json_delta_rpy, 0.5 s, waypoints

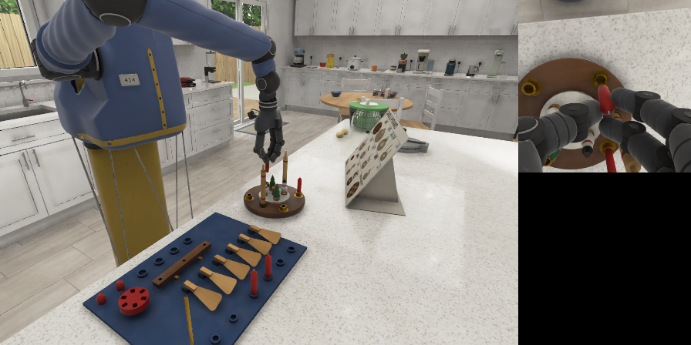R 635 188 145, -4 9 -99, -1 100 9, 0, tips 0 -13 176, 15 15 178, -15 5 176. Base. Camera 1274 -556 530, -62 67 -42, 73 68 0

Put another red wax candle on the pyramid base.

{"arm": {"position": {"x": -3.4, "y": 1.7, "z": -38.3}, "rotation": {"roll": 0.5, "pitch": 0.0, "yaw": -0.6}, "thumb": {"thumb_x": 0.0, "thumb_y": 6.4, "thumb_z": -3.1}, "index": {"index_x": 0.0, "index_y": -8.9, "index_z": -3.6}, "middle": {"middle_x": 0.0, "middle_y": 0.1, "middle_z": -0.5}}}
